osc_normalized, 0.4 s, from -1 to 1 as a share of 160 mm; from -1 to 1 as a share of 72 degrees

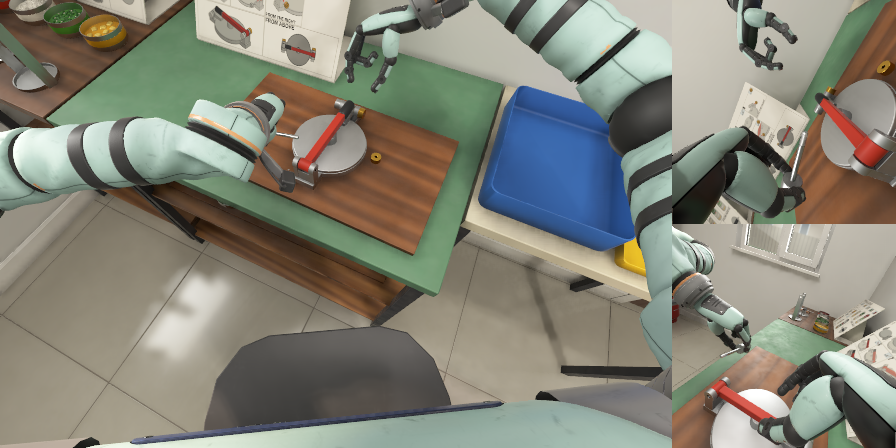R 566 -92 182, -38 27 -89, 52 85 4, 18, tips 13 18 105, 13 60 105, 5 37 62. L 517 72 128, 38 18 -91, -86 42 -28, 8, tips 13 -25 104, 13 -54 105, 5 -38 52. Base. Head -5 54. Camera 153 -7 503, 43 -5 -90, -8 -100 1

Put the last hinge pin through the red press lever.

[0.000, 0.002, 0.000, 0.000, 0.000, 0.000, 0.55, 0.000, 0.000, 0.000, 0.000, 0.000, 0.000, 0.000, 0.000, 0.000, 0.109, 0.121, -0.321, 0.150, -0.131, -0.013, 1.00, 0.000, 0.000, 0.000, 0.000, 0.000, 0.000, 0.000, 0.000, 0.000, 0.000, 0.000, 0.000, 0.000, 0.000]
